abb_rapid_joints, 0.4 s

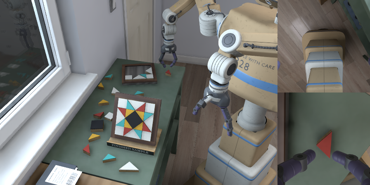R joints 73 139 -115 113 -51 -1 -87, -52 -592 889, 0 0 -100, -84 54 0, 24, tips 0 -20 146, 0 20 146. L joints 122 -13 -107 81 -71 33 -85, 347 -11 1073, 0 0 -100, 0 -100 0, 126, tips 0 75 146, 0 -74 147. Torso joints 558. Base. Camera 985 342 1730, -52 -61 -60, -75 66 -3
T_ROB_R: MoveAbsJ [73.2,139.2,-115.1,112.5,-51.2,-0.7,-87.1], vmax, fine, tool0;
T_ROB_R: g_MoveTo 23.8;
T_ROB_R: Set_thumb [0.0,-20.2,146.0];
T_ROB_R: Set_index [0.0,20.2,146.3];
T_ROB_L: MoveAbsJ [121.6,-13.1,-106.7,81.0,-70.6,33.5,-84.6], vmax, fine, tool0;
T_ROB_L: g_MoveTo 126.1;
T_ROB_L: Set_thumb [0.0,74.6,146.0];
T_ROB_L: Set_index [0.0,-74.0,146.6];
Set_torso [557.6];
Set_base [0.0,0.0,0.0];

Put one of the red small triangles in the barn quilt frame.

T_ROB_R: MoveAbsJ [76.3,137.0,-120.3,110.1,-48.6,-2.6,-88.2], vmax, fine, tool0;
T_ROB_R: g_MoveTo 23.7;
T_ROB_R: Set_thumb [0.0,-20.2,145.9];
T_ROB_R: Set_index [0.0,20.3,146.2];
